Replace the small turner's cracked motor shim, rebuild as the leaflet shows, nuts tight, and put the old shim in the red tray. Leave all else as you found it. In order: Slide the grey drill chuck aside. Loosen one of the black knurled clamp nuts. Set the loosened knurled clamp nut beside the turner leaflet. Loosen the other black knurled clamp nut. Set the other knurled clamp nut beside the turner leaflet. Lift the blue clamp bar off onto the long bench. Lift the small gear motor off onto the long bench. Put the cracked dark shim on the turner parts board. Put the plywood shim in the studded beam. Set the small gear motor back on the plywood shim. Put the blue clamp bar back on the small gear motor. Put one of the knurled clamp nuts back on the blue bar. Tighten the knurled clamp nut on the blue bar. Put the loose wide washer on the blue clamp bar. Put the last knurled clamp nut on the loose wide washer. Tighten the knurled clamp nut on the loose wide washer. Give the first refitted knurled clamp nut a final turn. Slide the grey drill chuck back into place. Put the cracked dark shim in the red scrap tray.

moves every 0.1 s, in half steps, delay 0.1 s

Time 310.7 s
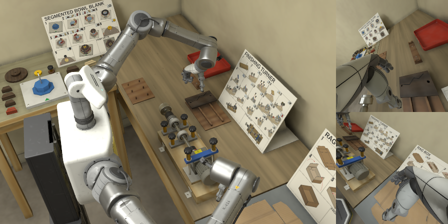C542 R526811491476597506574514565089t510498634i525604636m506604635r488604631e483763392 L506841676500600496556496417100t509507634i526392636m507391635r489457572e446747666

L522566530503540495500i500496499
L511560516502524497500
L502546504
L498524499
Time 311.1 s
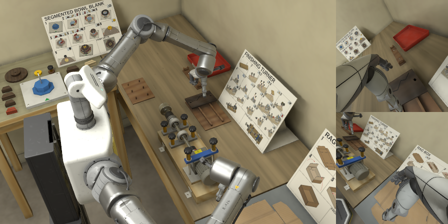C542 R526811491476597506574514565089t510498634i525604636m506604635r488604631e483763392 L510853681501600496540496408104t509510633i526388635m507388635r489457572e448753667

hold
hold
hold
L498516499500502500500
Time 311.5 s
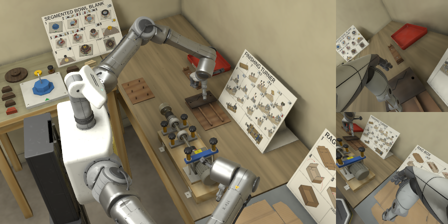C542 R526811491476597506574514565089t510498634i525604636m506604635r488604631e483763392 L510854680501600496539496408104t509510633i526388635m507388635r489457572e448754667

L498532499
L498540499
L499536497
L498534496
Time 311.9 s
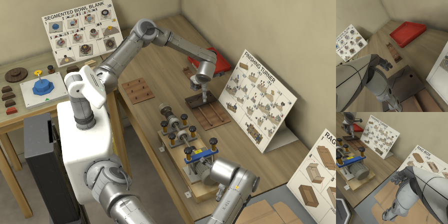C542 R526812491476597506574514565089t510498634i525604636m506604635r488604631e483763392 L510861680501600496539496408104t509510633i526388635m507388635r489457572e450758666

L499528497
L498516499
hold
hold
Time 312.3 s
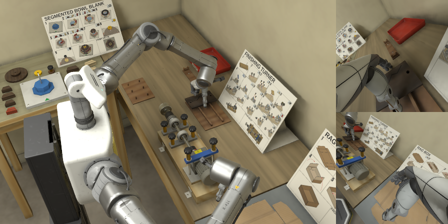C542 R526811491476597506574514565089t510498634i525604636m506604635r488604631e483763392 L510866680501600496539496408104t509510633i526388635m507388635r489457572e452761666

Lt500497501i500504501m500502500
Lt501493501i500508501m500505500
Lt501495501
Lt501496500i500504500m500505500
Lt500498500i500504500m500505500
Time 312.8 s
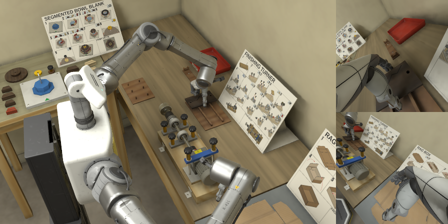C542 R526812491476597506574514565089t510498634i525604636m506604635r488604631e483763392 L510866680501600496539496408094t510504634i526396636m507392635r489457572e452761666

Lt500497500i500504500m500505500
Lt500497500i500504500m500505500
Lt500502500i500498500m500505500
Lm500505500
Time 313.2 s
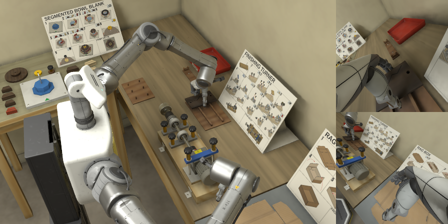C542 R526812491476597506574514565089t510498634i525604636m506604635r488604631e483763392 L510866680501600496539496408088t510502634i526399636m507398635r489457572e452761666

Lt500492501i500504500m500502500r500500499
Lt501476501i499512501m500507500r500500497
Lt502463499i499518501m499514499
Lt501463498i499518500m499518498r500500497
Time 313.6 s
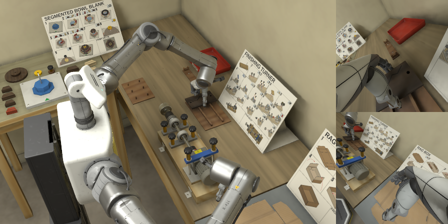C542 R526811491476597506574514565089t510498634i525604636m506604635r488604631e483763392 L510866680501600496539496408085t510500634i526399636m507399635r489457570e452761666

Lt501465498i499519500r500500497
Lt501466498r500500497
Lt501465498r500500497
Lt501465498r500499497
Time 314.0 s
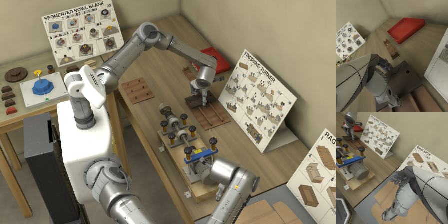C542 R526811491476597506574514565089t510498634i525604636m506604635r488604631e483763392 L510866680501600496539496408084t510500634i526400636m507399635r489457566e452761666

Lt501465498r500499497
R498496499 Lt501465498r500499497
R498492499 L498496499t501465498r500499498
R497490501 L498484499t501465498
